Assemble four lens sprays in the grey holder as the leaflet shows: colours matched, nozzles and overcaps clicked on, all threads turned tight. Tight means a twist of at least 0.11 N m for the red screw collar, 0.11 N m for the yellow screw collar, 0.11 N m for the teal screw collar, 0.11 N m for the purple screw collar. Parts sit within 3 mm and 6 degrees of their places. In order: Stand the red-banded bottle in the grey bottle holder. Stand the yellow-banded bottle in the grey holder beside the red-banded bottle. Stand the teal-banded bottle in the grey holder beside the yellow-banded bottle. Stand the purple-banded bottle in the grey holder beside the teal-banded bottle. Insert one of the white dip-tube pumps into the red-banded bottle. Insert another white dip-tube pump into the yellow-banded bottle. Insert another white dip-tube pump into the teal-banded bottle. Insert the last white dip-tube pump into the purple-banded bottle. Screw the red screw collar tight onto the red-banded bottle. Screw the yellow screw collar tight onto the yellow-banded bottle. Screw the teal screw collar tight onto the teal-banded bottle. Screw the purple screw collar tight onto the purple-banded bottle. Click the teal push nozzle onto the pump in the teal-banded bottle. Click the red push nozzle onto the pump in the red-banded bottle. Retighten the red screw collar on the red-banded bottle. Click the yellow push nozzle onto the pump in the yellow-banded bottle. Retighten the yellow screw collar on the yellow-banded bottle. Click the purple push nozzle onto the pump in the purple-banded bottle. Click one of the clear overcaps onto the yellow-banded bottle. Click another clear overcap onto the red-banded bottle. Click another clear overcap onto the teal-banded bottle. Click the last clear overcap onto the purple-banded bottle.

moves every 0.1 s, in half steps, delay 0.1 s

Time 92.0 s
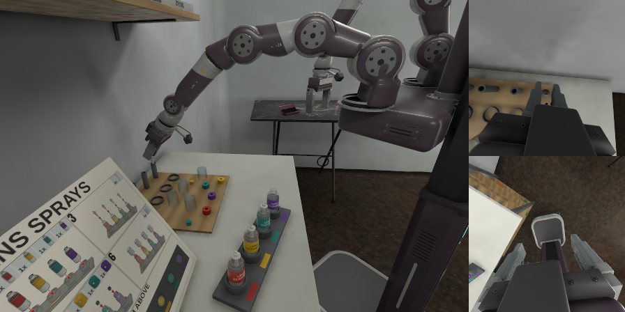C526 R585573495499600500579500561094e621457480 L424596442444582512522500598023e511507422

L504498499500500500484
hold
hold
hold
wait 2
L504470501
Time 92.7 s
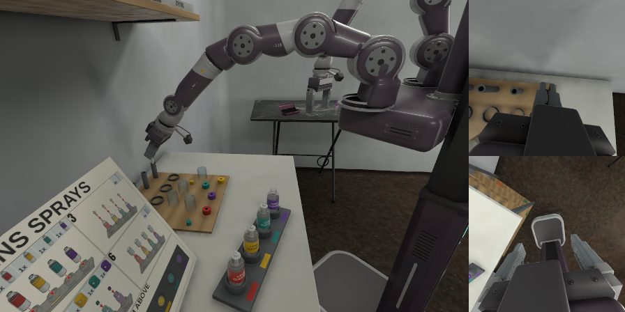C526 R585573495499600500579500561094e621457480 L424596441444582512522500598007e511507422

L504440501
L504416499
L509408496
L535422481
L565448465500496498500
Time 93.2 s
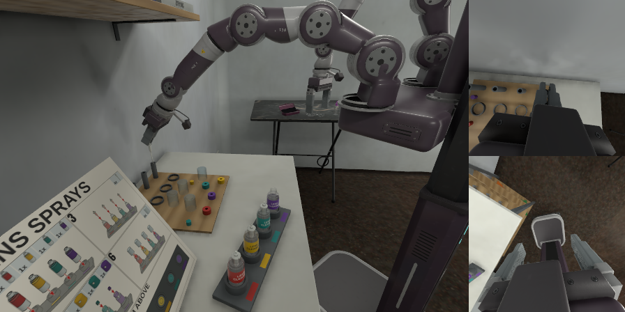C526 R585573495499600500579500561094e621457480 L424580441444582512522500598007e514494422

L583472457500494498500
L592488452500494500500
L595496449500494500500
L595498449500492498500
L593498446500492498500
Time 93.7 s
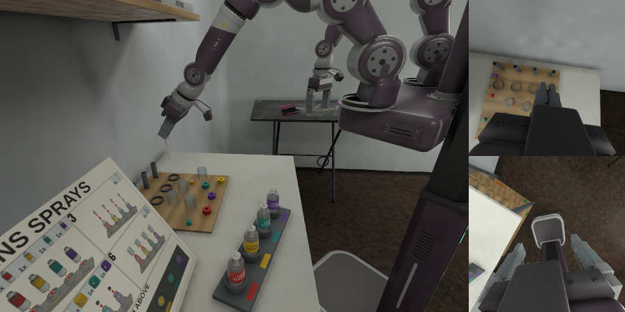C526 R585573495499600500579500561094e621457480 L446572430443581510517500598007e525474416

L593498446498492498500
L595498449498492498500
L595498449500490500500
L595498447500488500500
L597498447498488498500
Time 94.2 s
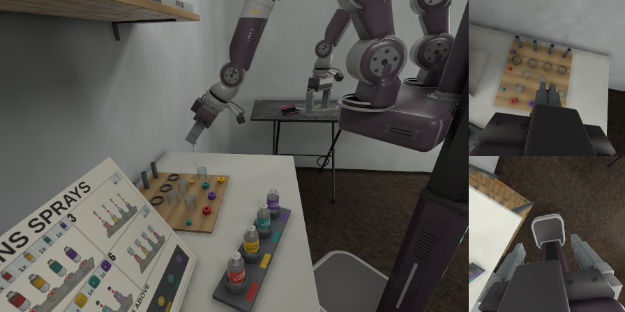C526 R585573495499600500579500561094e621457480 L470572416442581506510500600007e537464410

L595500449498486498500
L595500449498486498500
L595498449500484500500
L595498447500482500500
L595498447498478498500
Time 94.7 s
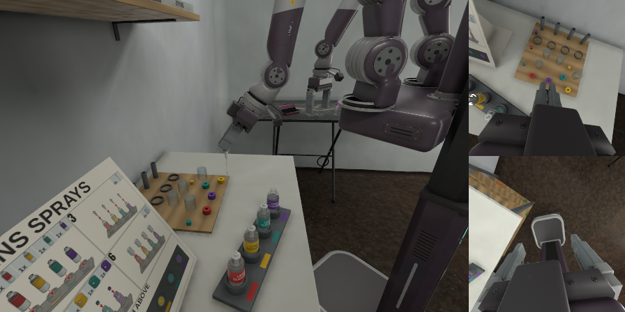C526 R585573495499600500579500561094e620457480 L496571402442582499497499600007e548458404

L595498449498476498500
L588498451498476500500
L579498456498478500500
L562500466498480500500
L544500477500484500500
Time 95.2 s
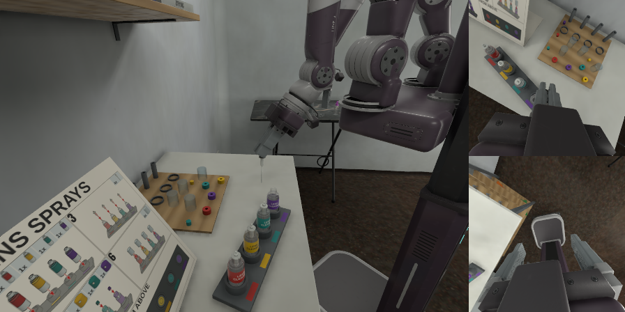C526 R585573495499600500579500561094e621457480 L519571389444582487477500597007e558455398

L523500489
hold
hold
hold
hold
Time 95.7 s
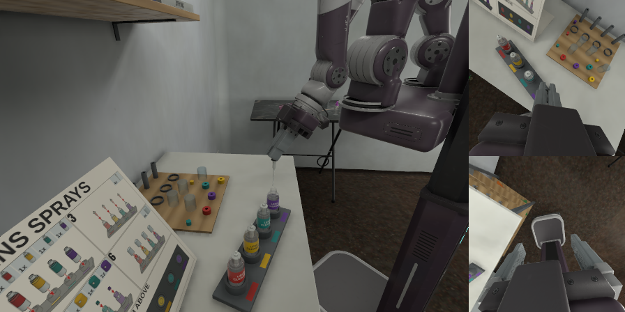C526 R585573495499600500579500561094e621457480 L525571386445582483470499595007e560455397

L504502501
L506512501
L506542501
L504572499
L502576498
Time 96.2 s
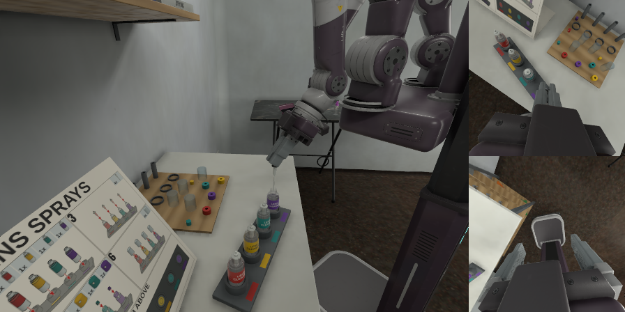C526 R585573495499600500579501561094e621457480 L525578386445582483470500595007e555459395

L502566500
L504552501
L504536501498500500500
L504518501
hold
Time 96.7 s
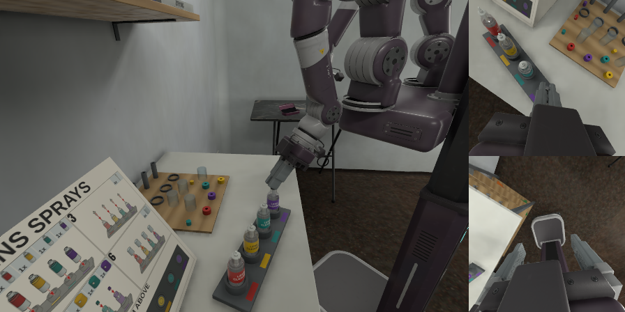C526 R585573495499600500579500561094e621457480 L525593386445582483470500595007e543478391

hold
hold
L502498500500500500511
hold
hold
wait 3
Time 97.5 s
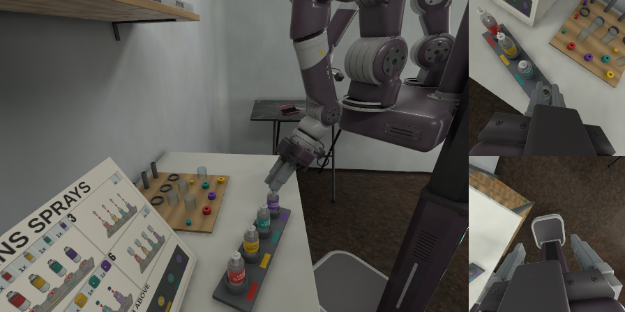C526 R585573495499600500579500561094e621457480 L525593386445582483470500595018e542479391

L502494500
L496476501502500498500
L483460502503502497500
L458468503503508486500
L431490506507510477500
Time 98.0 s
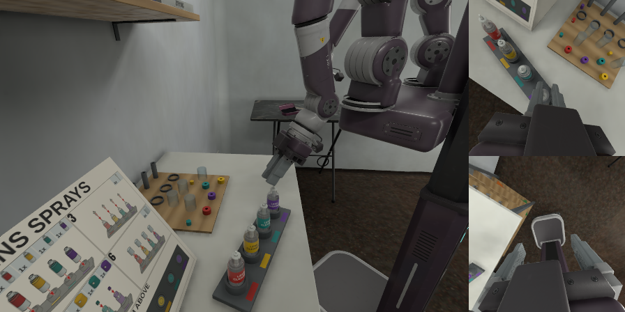C526 R585573495499600500579500561094e621457480 L522588386447584485472500596018e545473392

L421510506508510473500
L425520504508510471519
L431524506509508469500
L433524506509506467500
L433524506507506467500
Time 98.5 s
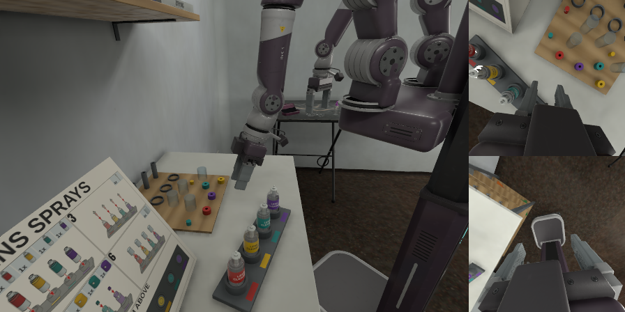C526 R585573495499600500579500561094e621457480 L501592388472596494480500598037e537469394

L432526504507506469500
L433530508506506473500
L437534507505504477500
L454532504503502486500
L473528502501502494500
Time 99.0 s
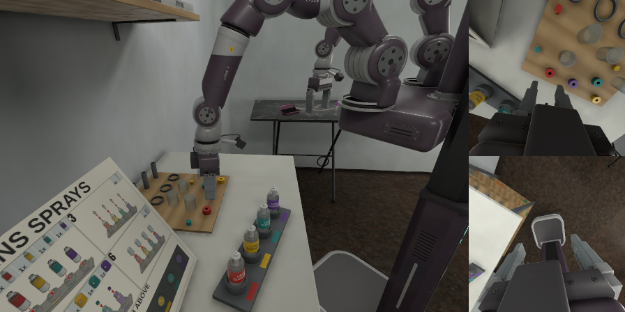C526 R585573495499600500579500561094e621457480 L482601389498600500485500599037e521483395

L492514500
L500502500
hold
hold
L504512501
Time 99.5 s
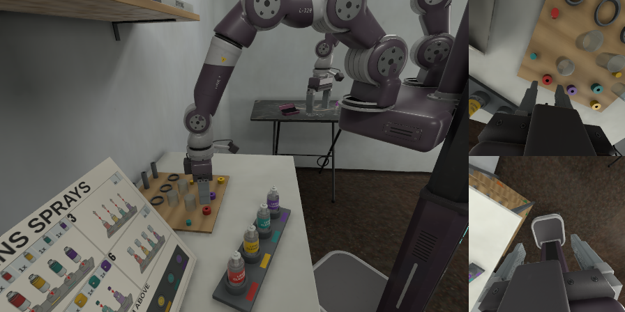C526 R585573495499600500579500561094e621457480 L480604389500600500485500599037e518488395

L504528501
L504536501
L504538501500502500500
L504536501
L504528501
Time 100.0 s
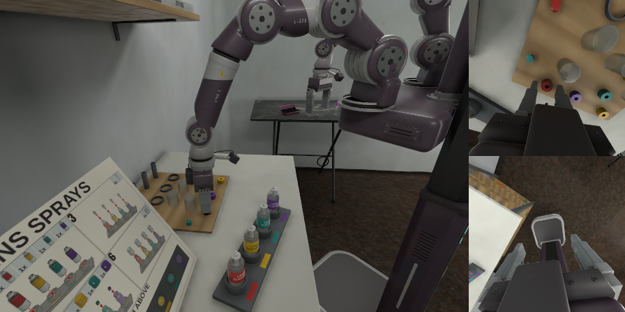C526 R585573495499600500579500561094e621457480 L480613389500600500486500599037e516495395

L504516501
L502506500
hold
hold
L502498498500500500481
hold
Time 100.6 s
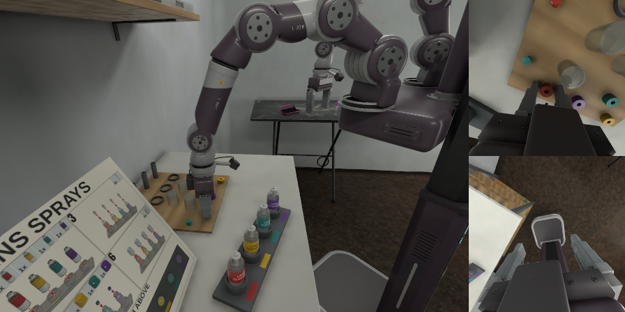C526 R585573495499600500579500561094e621457480 L480617390500600500486500599037e514499395

hold
hold
L504498501
L504498501500500500493
L502498500500500500504
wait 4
L507474487500496500500
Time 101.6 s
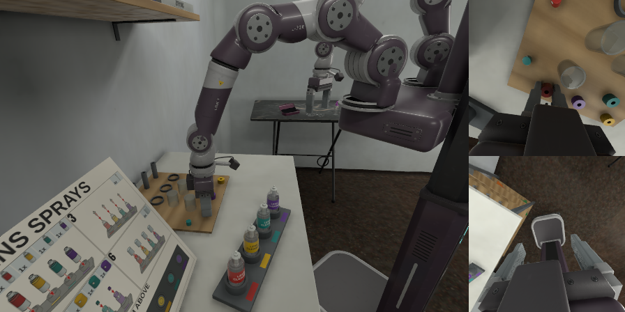C526 R585573495499600500579500561094e621457480 L480617390500600500486500599024e514499395

L514448472500492500500
L524440448500484500500
L533444423500478500500
L538450410500474500500
L539456404500472500500
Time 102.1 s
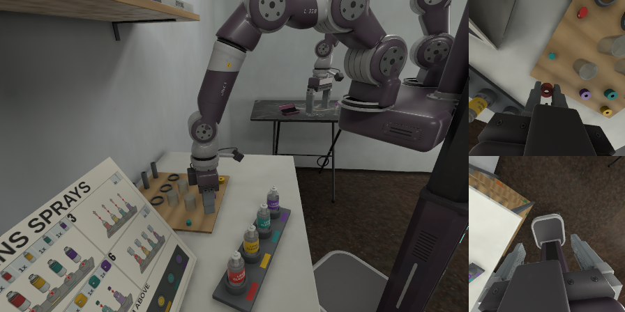C526 R585573495499600500579500561094e621457480 L485606379500600500475500597024e520488388

L538458402500472500500
L539458402498472498500
L539460402498472498500
L539462404498474500500
L538466408498474500500
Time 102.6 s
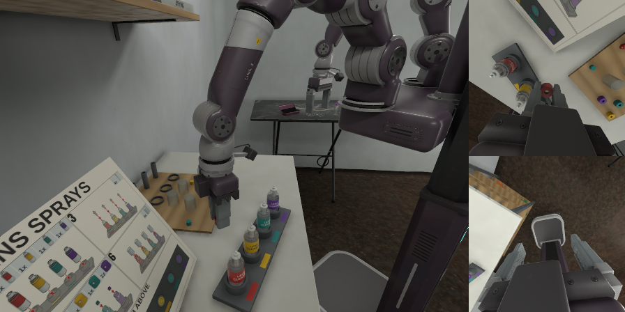C526 R585573495499600500579500561094e621457480 L494595352500600501450499587024e530480372

L535474415498476500500
L526488436500484498500
L517500459500490500500
L508510481498494500500
L503510495
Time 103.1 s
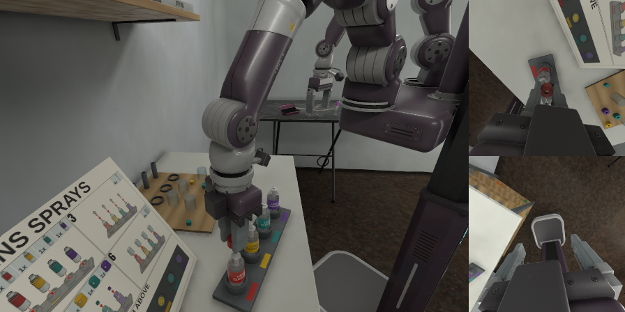C526 R585573495499600500579500561094e621457480 L502590333500600501435499576024e536480362

L502506500
hold
hold
hold
L502506500
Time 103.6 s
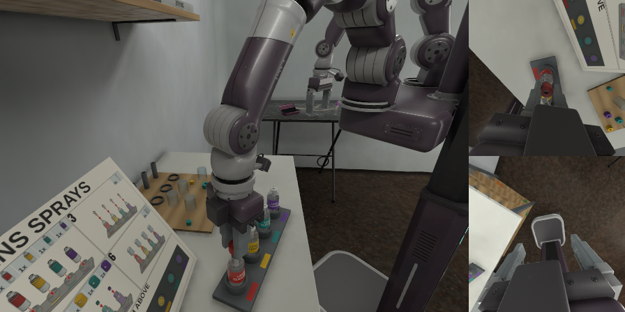C526 R585573495499600500579500561094e621457480 L502592332500600500435500576024e536481361

L504512499
L504508499
L502502500
L502504500
L502510500
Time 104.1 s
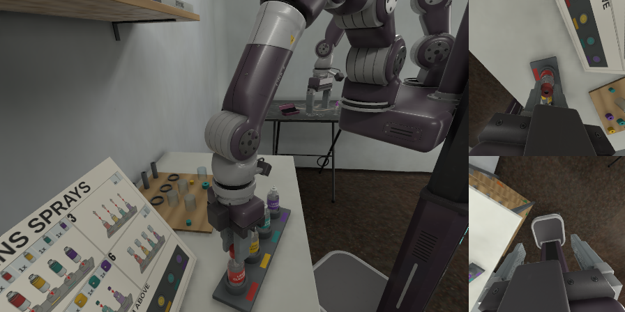C526 R585573495499600500579500561094e621457480 L502594332500600500435500576024e536482361

L502514500
L502514500
hold
hold
hold
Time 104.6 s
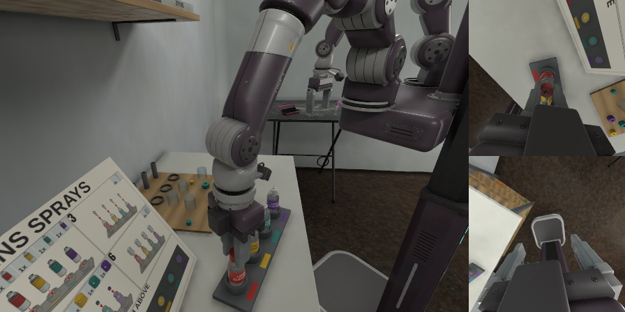C526 R585573495499600500579500561094e621457480 L502596332500600500435500576024e535484360

L502506502500532500500
L502508502500566500500
L502508502498588500500
L502508502498602500500
L502508502498610500500
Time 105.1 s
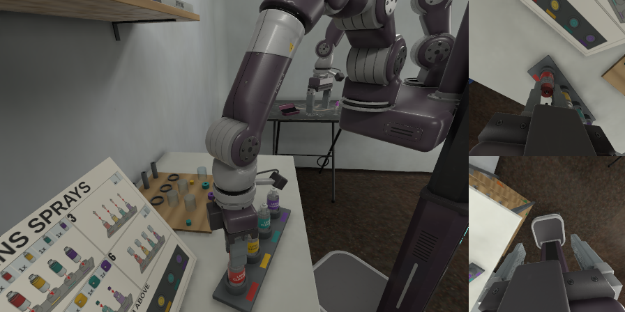C526 R585573495499600500579500561094e621457480 L502596332500600500481500598024e535485360

L502508500498610500500
L502508500498610500500
L504508501498610500500
L504508501498610500500
L504508501498610500500
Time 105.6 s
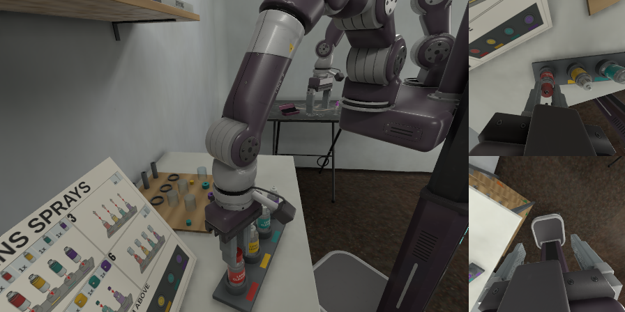C526 R585573495499600500579500561094e621457480 L502597332500600500575500566024e535485360

L504508501498612500500
L504508501498612500500
L502508500498610500500
L502506500498602500500
L503502503500564500500
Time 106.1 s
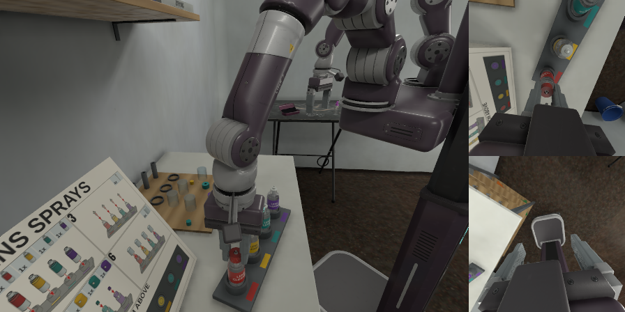C526 R585573495499600500579500561094e621457480 L502597332500600500595500469024e535485360

L503498503500524500500
hold
hold
L504496501500454500510
L504496501500408500508
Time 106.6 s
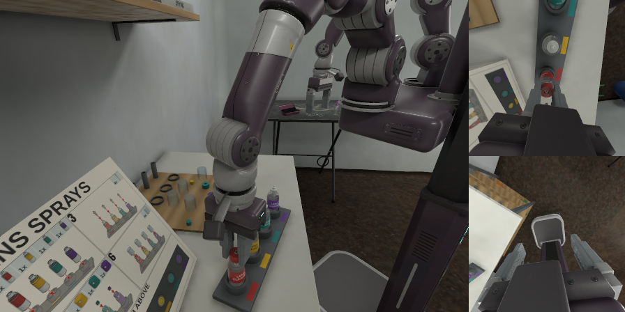C526 R585573495499600500579500561094e621457480 L502597332500600500590500456024e535484360

L502498500502392500500
L500498500502390500500
L502498500502390500500
L502498502500392500500
L502498502500392500500
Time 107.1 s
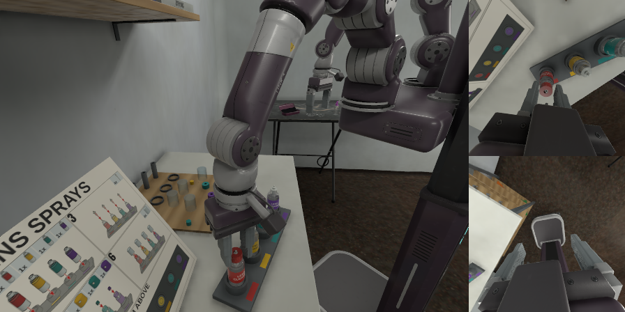C526 R585573495499600500579500561094e621457480 L502596332500600500584500554032e535484360

L502498500502390500500
L502498500502390500500
L502498500502392500500
L502498500502392500500
L502498500500392500500
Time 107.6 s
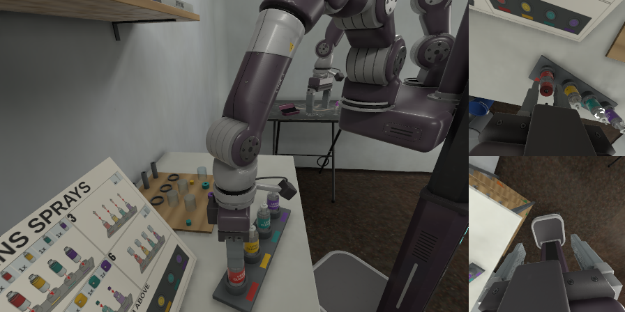C526 R585573495499600500579500561094e621457480 L502596332500600500496500600032e535484360

L502498502500392500500
L502498502502390500500
L502498500502390500500
L502498500500392500500
L502498500500392500500
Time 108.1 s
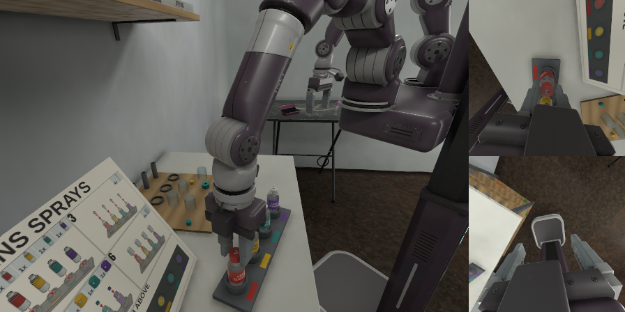C526 R585573495499600500579500561094e621457480 L502596332500600500411500546032e535484360

L502498500502392502500
L502498500502390502500
L502498500500390500500
L502498502500392500500
L502498502502392500500
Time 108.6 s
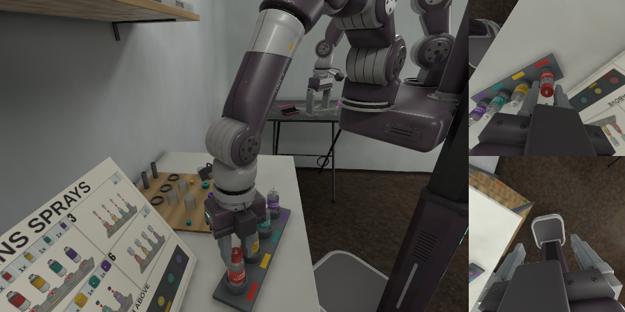C526 R585573495499600500579500561094e621457480 L502596332500600500415500447032e535484360

L502498500502390500500
L502498500500390500500
L502498500500392500500
L502498500500396502500
L502498500500410502500
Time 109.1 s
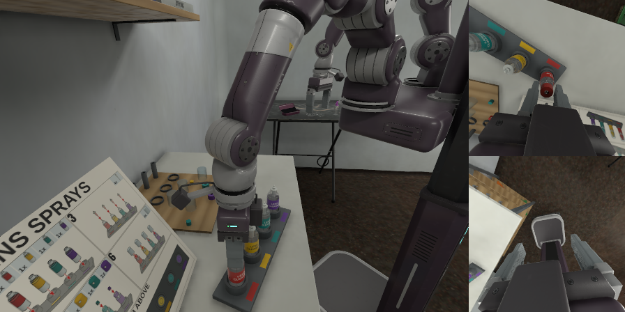C526 R585573495499600500579500561094e621457480 L502596332500600500503500400032e535484360

L502498502500432500486
L502498502500462500500
hold
hold
L502500500500506500493
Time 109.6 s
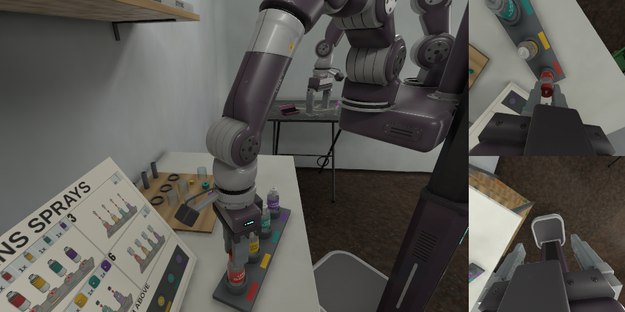C526 R585573495499600500579500561094e621457480 L502596332500600500544500410024e535484361

L502504500500532500504
L502508500500560500500
L502508500500586500500
L502508500498602500500
L502508500498608500500
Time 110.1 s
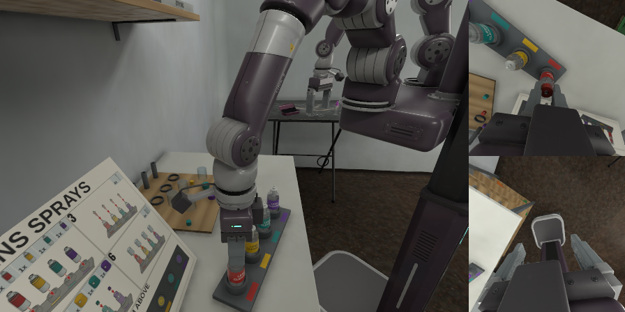C526 R585573495499600500579500561094e621457480 L502596332500600500494500400024e535485360

L502508500500610500500
L502508500500610500500
L503508503498610500500
L503508503498610500500
L503510503498610498500
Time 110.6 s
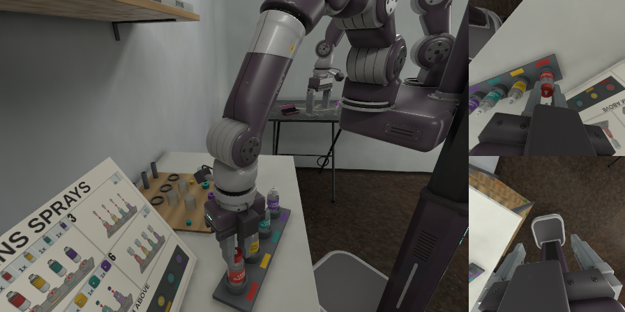C526 R585573495499600500579500561094e620457480 L502597332500600500411500454024e535485360

L503510503498610498500
L503508503500610500500
L503510503500610500500
L503510503498610498500
L503510503498610498500
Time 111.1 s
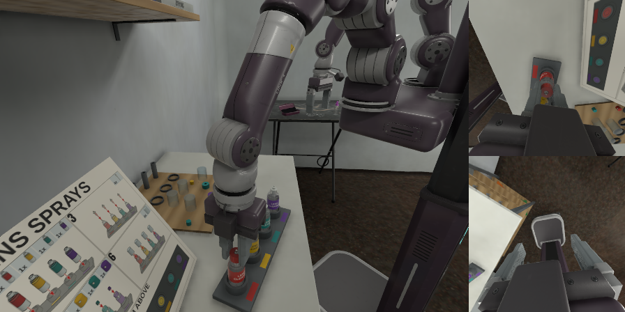C526 R585573495499600500579500561094e621457480 L502597332500600500415500553024e535485360

L503510503498610500500
L506510501498610500500
L506510501498610498500
L504510501498610498500
L504510501498610498500
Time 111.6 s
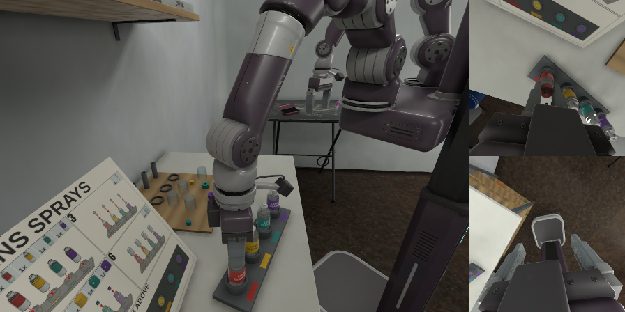C526 R585573495499600500579500561094e621457480 L502597332500600500503500600024e535485360

L504510501498610498500
L504510501498610500500
L504508501498610500500
L504508501498610500500
L504508501498610500500
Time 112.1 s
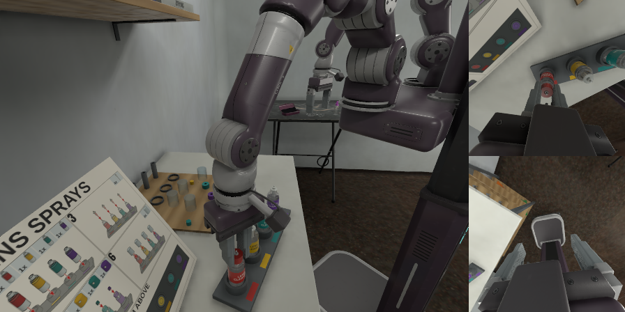C526 R585573495499600500579500561094e621457480 L502597332500600500587500549024e535485360

L504508501498610500500
L504508501498610500500
L504508501500604500500
L504504501500564498500
L504500501500522500500
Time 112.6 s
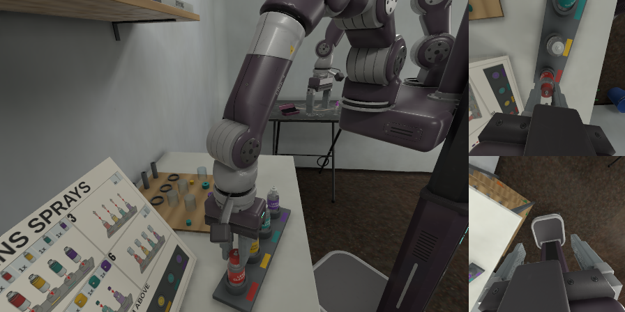C526 R585573495499600500579500561094e621457480 L502597332500600500590500456024e535485360

L504498501
hold
hold
L502500500500454498510
L502500500500406498508
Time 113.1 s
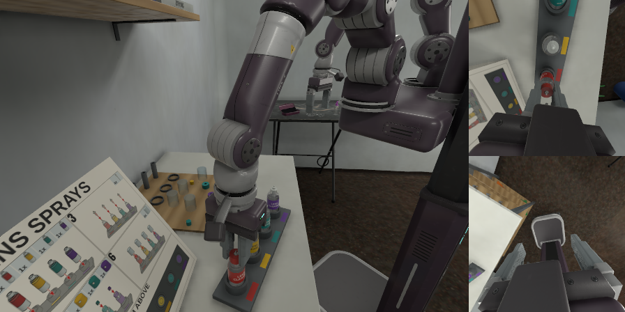C526 R585573495499600500579500561094e621457480 L502597332499600500590501456024e535485360

L502498500500390500500
L502498502500388500500
L502498502500386500500
L500498500500388500500
L500498500502388500500
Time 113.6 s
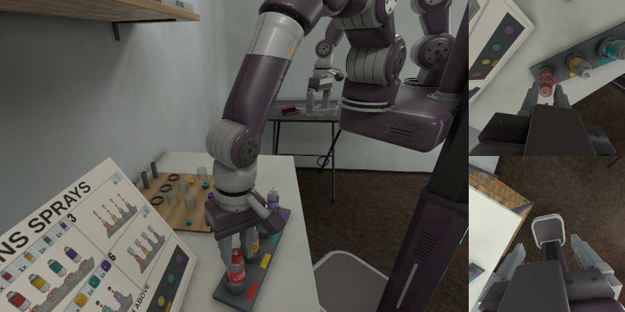C526 R585573495499600500579500561094e621457480 L502597332500600500582500557032e535485361

L502498500502388500500
L502498500500388500500
L502498500500388500500
L502498500500388502500
L504498501502388502500
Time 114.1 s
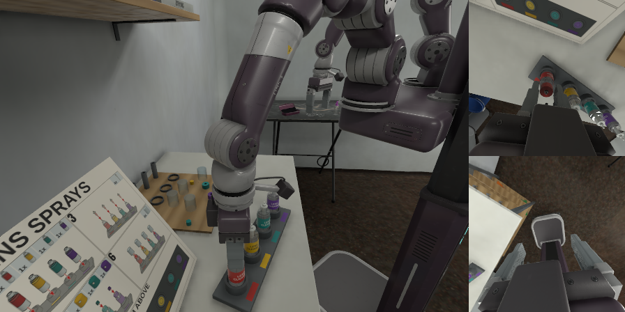C526 R585573495499600500579500561094e621457480 L502597332501600500490500599032e535485361

L502498502502388500500
L502498502502388500500
L502498500500388500500
L502498500500388500500
L502498500500388502500
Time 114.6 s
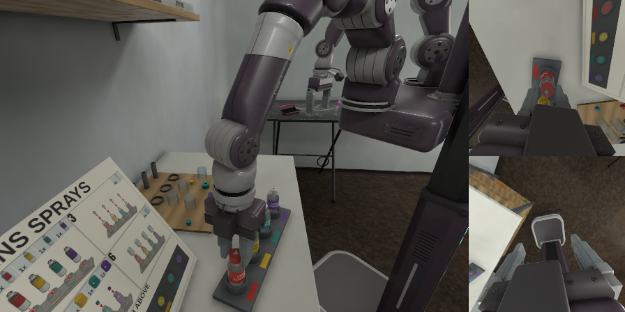C526 R585573495499600500579500561094e621457480 L502597332501600500408501538032e535485361

L502498500502388502500
L502498500502388502500
L502498500500390500500
L502498502500406500500
L502498502500430500486
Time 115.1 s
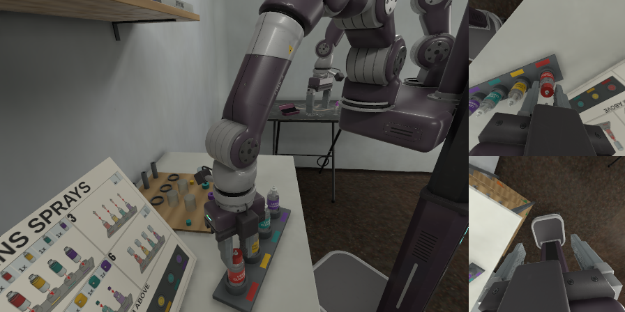C526 R585573495499600500579500561094e621457480 L502597332501600500421500439032e535485361

L502498500500462500500
L502498500500488500500
hold
L502500500500504502500
L502504500500528502493
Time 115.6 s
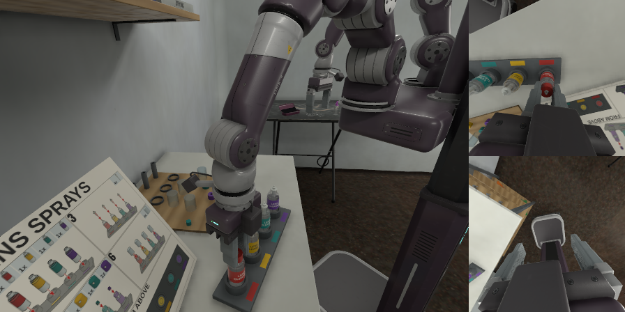C526 R585573495499600500579500561094e621457480 L502597332501600500438500421024e535485361

L502508500500558500504
L502510500498582500500
L502510500498598500500
L502508502500604498500
L502508502500606498500
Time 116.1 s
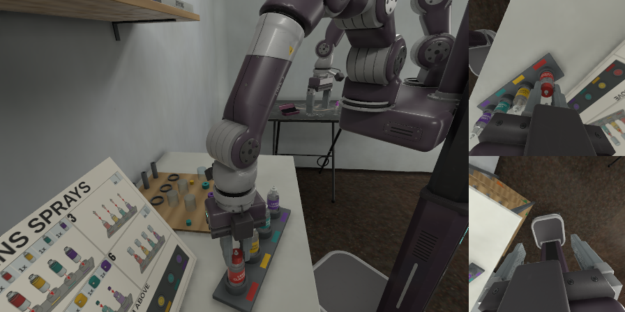C526 R585573495499600500579500561094e621457480 L502597332500600500403500478024e535486360

L503508503500606500500
L503508503500604500500
L503508503498606500500
L503508503498606498500
L503508503500606498500
